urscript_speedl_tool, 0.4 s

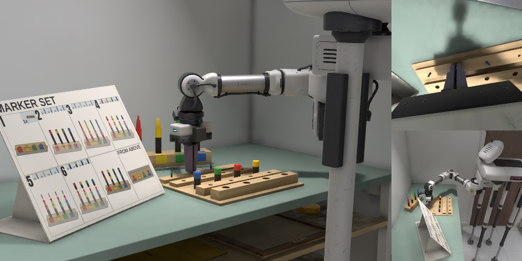R -11 394 1715, 0 100 -1, 76 1 65, 3. Base. Camera 429, 0 17 99, 100 -1 0

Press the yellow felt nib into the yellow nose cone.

speedl(in_tool([0.019, 0.003, -0.095, 0.00, 0.00, 0.00]), a=5)
rq_move(255)
set_base([0.000, 0.000, 0.000])
